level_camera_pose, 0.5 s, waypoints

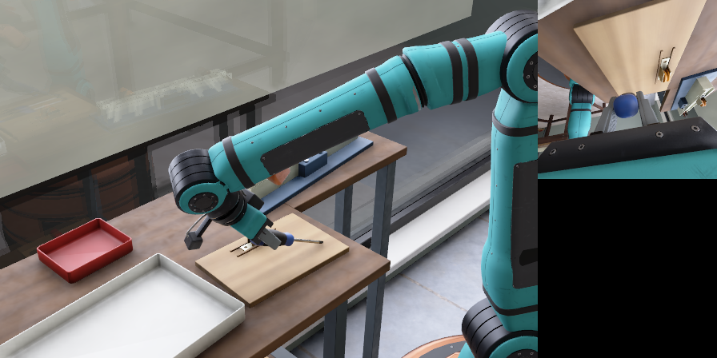R -15 722 1027, 48 78 41, -65 0 76, 32. Camera 817, -1 50 86, 100 1 0
R496680507548578541435500576032

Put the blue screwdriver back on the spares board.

R492696503547579540435500576022
